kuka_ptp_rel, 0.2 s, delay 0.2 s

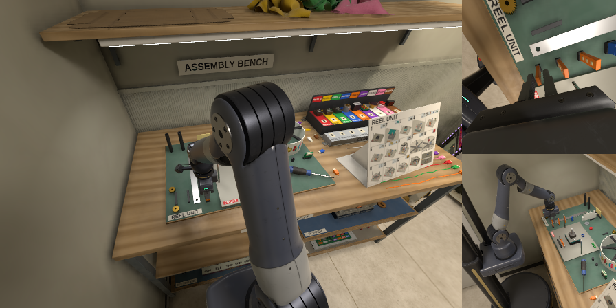R joints -17 33 98 1 49 -72, 450 122 67, 0 1 -100, 100 -2 0, 19. Torso joints 519. Base. Camera 21 134 688, 69 -18 -70, -25 -97 0

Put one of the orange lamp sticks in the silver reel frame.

PTP_REL {A1 -0.15, A2 -0.25, A3 0.37, A4 -0.37, A5 -0.48, A6 0.40}
GRIP(0.3)
